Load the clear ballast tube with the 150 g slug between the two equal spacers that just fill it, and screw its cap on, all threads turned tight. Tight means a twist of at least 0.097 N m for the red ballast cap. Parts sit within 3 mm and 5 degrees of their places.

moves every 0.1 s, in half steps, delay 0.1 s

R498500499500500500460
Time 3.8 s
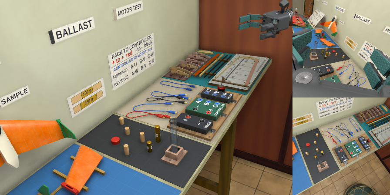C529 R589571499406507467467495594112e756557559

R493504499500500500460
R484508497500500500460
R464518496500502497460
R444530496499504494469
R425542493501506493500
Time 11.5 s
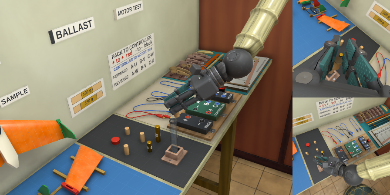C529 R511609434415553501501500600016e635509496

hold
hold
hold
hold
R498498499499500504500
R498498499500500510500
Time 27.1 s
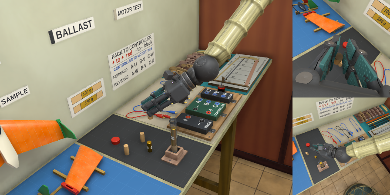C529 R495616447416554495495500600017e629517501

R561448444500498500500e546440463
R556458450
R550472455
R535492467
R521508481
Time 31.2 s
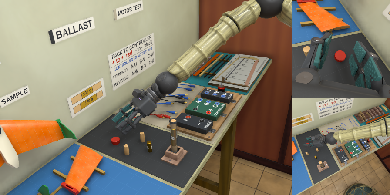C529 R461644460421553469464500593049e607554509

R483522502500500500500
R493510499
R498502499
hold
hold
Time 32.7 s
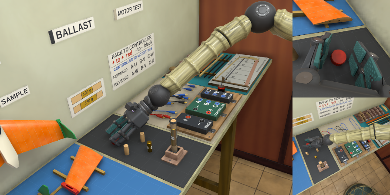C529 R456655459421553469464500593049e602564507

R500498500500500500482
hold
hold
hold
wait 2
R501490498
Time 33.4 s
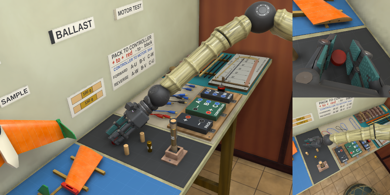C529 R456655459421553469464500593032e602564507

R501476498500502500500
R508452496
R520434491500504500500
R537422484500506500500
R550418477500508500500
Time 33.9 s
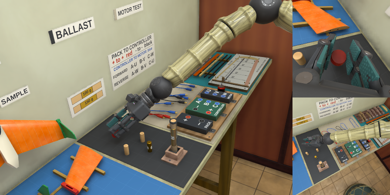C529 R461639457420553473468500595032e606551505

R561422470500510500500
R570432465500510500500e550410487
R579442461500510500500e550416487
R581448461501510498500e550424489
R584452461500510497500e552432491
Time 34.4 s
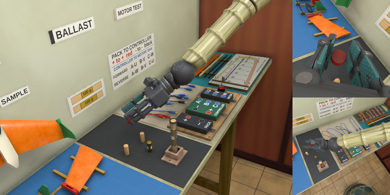C529 R479623448417553480477500597032e620528503

R587458460498508499500e551436488
R587460457500506500500
R583464459500506500500
R572472463
R560482471
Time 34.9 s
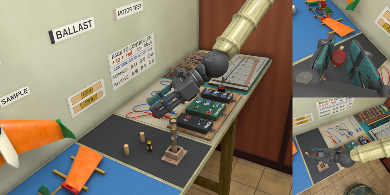C529 R502612438416553485483500599032e633514501

R547490477
R536498481
R523506488
R509512495
R503512500
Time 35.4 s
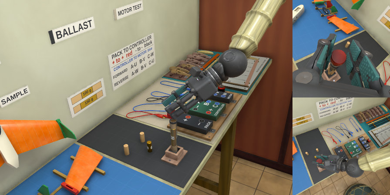C529 R510612434416553485483501598032e636512503

R501508498
R501504498
hold
hold
hold
R500504500
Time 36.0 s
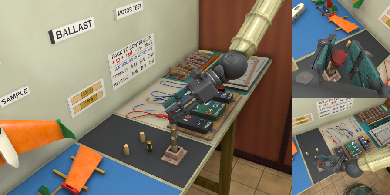C529 R511613433417553485483501598032e635513504

R502508501e497500495
R502512501e494504498
R500514500e492510504
R500514500e491512505
R500512500500502500513e493510505
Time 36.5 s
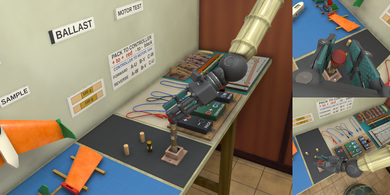C529 R511617434417553485483501598032e634515504

Re495506503
hold
hold
hold
hold
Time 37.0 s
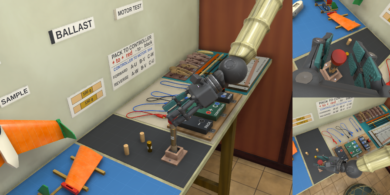C529 R511617434416553486483501599046e633515504

R500488500
R500474500
R500448500
R500434500e541444456
R501452498e532448446
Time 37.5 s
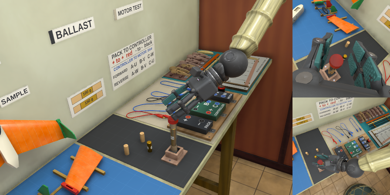C529 R511607434416553486483501599046e639508499

Re516462449
Re507474454
Re504478457
R500498500503500500503e506476455
R500474500513492500500e521462437
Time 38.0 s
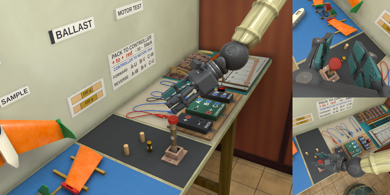C529 R511605434416553486483500599049e642500487

R498450499528482500500
R500452497548468498500
R501472498567456498500
R499486502574448498500
R499488502574444498500
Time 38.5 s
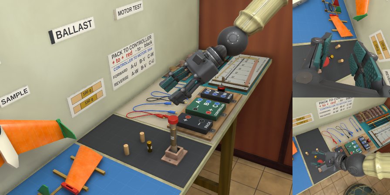C529 R511596433422562486449451571049e650489462

R502490501571444499500
R500488500569442497500
R500492500568440496500
R499492502567438498500e500500503
R500492500564436498500e498502519
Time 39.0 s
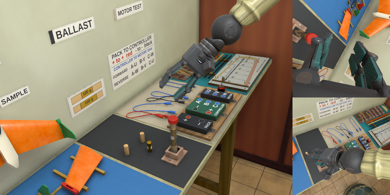C529 R511594433430570488429430500049e651487455

R500490500562436497500e494504529
R501492498561434495500e494508539
R500494497561432495500e491512549
R500494500558430496500
R500492500555428496500
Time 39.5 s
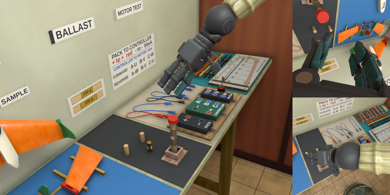C529 R511591433441580490459459418049e649490466

R501492498553426495500
R500492500551426495500
R500494500549424494500
R500492500548422495500
R500492497546422494500
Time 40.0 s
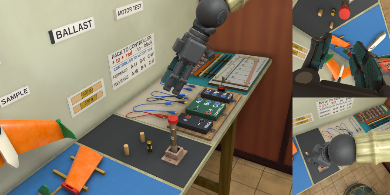C529 R511589434451586491520501402049e643498485

R501494496545420493500
R500492497542418493500
R500494500539418493500e468548549
R502492501536418494500
R500492500535416492500
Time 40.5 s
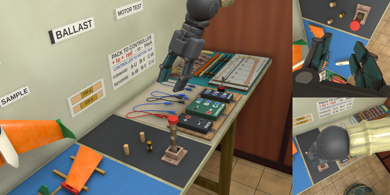C529 R511587434463592493581529450049e634511498

R500492497535414492500e466546526
R500494497532414493500e465546523
R500494500530414491500
R500492500528412492500e467542512
R500492497523412491500e465544510
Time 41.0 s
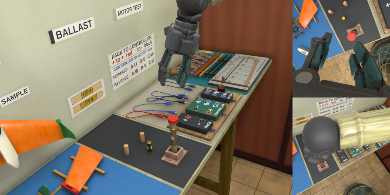C529 R511585433476597495588524542049e625522504

R498492499522412489500e468540505
R500490500522410489500e469538500
R501490498519410490500e470536499
R501490498515410489500e470534496
R498490499513410487500e471534491
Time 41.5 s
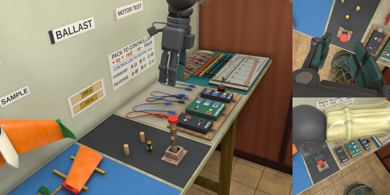C529 R511582434489599497526506596049e617533504

R498496499512410489500e469536490
R498504499509410489500
R498528499506426489500
R498556499504448493500e476542507
R498582499501470496500e480550518
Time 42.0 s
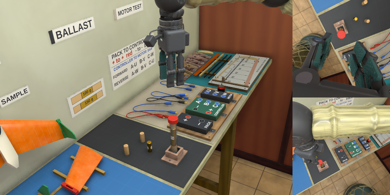C529 R511588433499600499464500593049e609543503

R499598502e485548521
R502598501e489542520
R503586500e492536516
R501562498e494526511
R500540500e495518506
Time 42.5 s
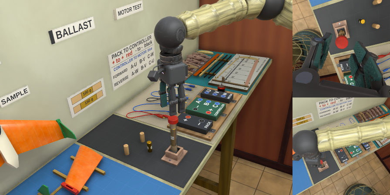C529 R511612433500600499460501592049e606554507

R500518500
R501506498
hold
hold
R502504501
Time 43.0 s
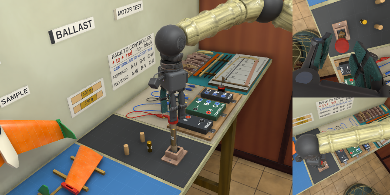C529 R511614433499600499460501592049e606555508

R500512503
R500522503
R500526503
R500524503
R500516500
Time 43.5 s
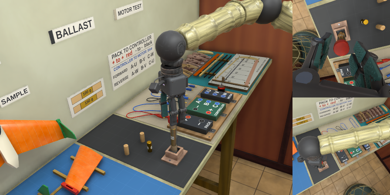C529 R511620434500600499460501592049e606557509

R500508500
hold
hold
R500498500500500500480
hold
hold
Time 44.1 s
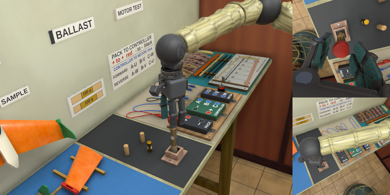C529 R511621434500600499460501592041e606557509

hold
R500500500500504500500
R500500500500524500500e498498499
R501500498500548500500
R501500498500574500500e505476491
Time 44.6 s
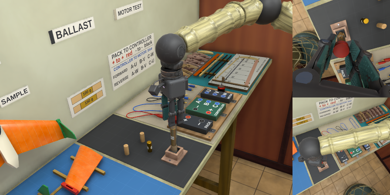C529 R511621434500600499472501596030e606556508

R501502498500594500500
R500502500500604500500e508466484
R500502500498606499500
R500502500498608499500e510464482
R500502500500608500500
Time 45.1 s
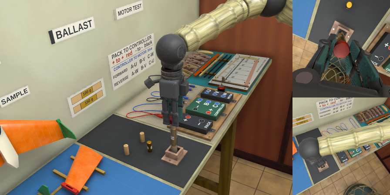C529 R511621434500600500558501581030e608546504

R500502500500608500500e511462478
R500502500499608502500
R500504500499608502500
R500504500500608500500e510460466
R500504500500608500500
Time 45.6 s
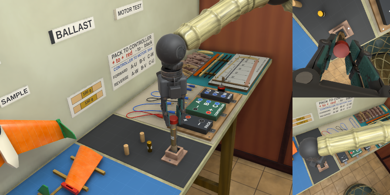C529 R511621434500600500598500482030e611534495

R499504502499608502500e511462465
R500504500499602502500e506482484
R500504500500594500500e500500500
R499504502500590500500e500500500
R500504500500588500500e500498497
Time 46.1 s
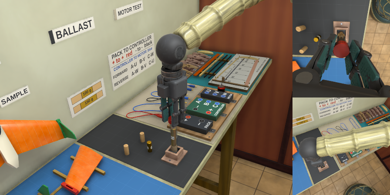C529 R511621434500600499551500414030e612529491

R500504500502590501500e501496496
R500504500502590501500e500504503
R499504502500590500500e499504504
R499504502500590500500e499502502
R500504500502590501500e499496494
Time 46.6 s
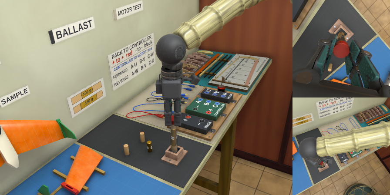C529 R511621434500600499469499405030e612530491

R500504500502590501500e501498496
R500504500500590500500e499504502
R499506502500588500500e497502500
R499506502500590500500e497504503
R500506500500590500500e499498494
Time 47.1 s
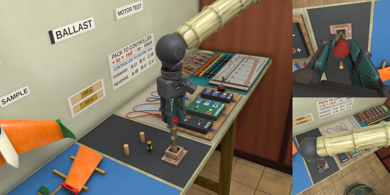C529 R511621434500600499408499460030e612530491

R500506500500590500500e500500497
R500506500502590501500e497504503
R500506500500588500500e497504503
R500506500500590500500e498502499
R500506500500588500500e499504502
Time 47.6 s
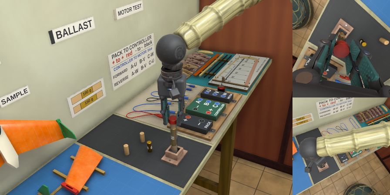C529 R511621434500600499414500551030e612529490

R500506500500562500500e498506506
R500506500500526500500
hold
hold
R500506500500480500510
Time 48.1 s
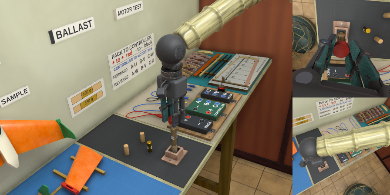C529 R511621434500600499432500573030e612530491

R500506500500458500500e493522521
R498504499500430500500e490534531
R500498500500406500500e489540535
R500496500502394501500e489544538
R500498500502392501500
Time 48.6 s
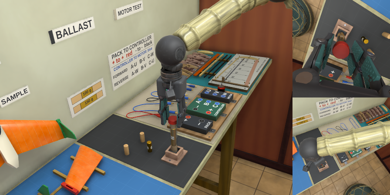C529 R511621434500600500403500522041e610538499

R498500499500392500500e489544530
R500500497500392500500e487548528
R500500500500394500500e490544525
R500500500501394498500e491540521
R501500498502392501500e491540521
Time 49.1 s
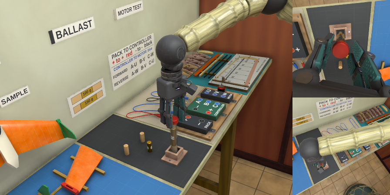C529 R511621434499600499430499429041e607550506

R501500498502392501500
R500500500501392498500e493538515
R500498497501394498500
R498502499500396500500e491536511
R500500500500396500500e493536512
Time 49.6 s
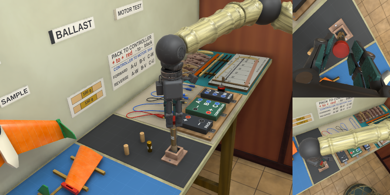C529 R511621434500600500523500403041e605560509

R502500501502398501500e494532511
R501500498502398501500e494528508
R501500498500398500500e492526504
R500500497500398500500e493528505
R500500500502396501500e493528505
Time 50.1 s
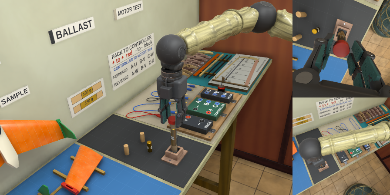C529 R511621434500600499593500464041e603568512

R500500500502398501500
R500500500503398500500e496520502
R500498500501398498500e494522501
R500500500500398500500e495526503
R500500500500398500500
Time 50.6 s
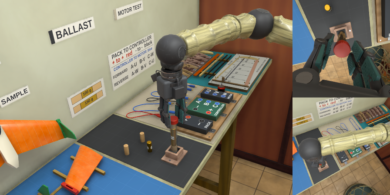C529 R511621434500600499583500556041e602574513

R501500498500398500500e497520503
R500498500502398501500e494520501
R500500500502398501500e496520502
R500500500500398500500
R500500500500406500500e497514500
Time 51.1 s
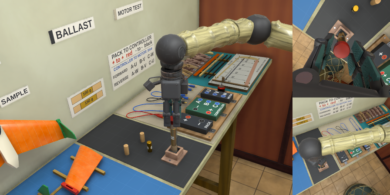C529 R511621434500600499491501600041e601578513

R500498500502428501500
R500500500500458500488
R500498500501494498500e500504500
R500500500500530500500e498500499
R500500500500568500500e501490498
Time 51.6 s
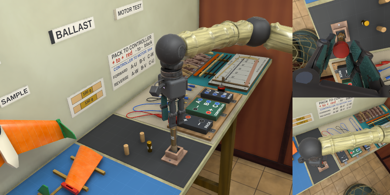C529 R511621434500600499462500592031e600580513

R501500498500594500500e504488501
R501500498500602500496
R501500498498604499500e504480498
R500500500497604500500e501488498
R500500500497604500500e503486500
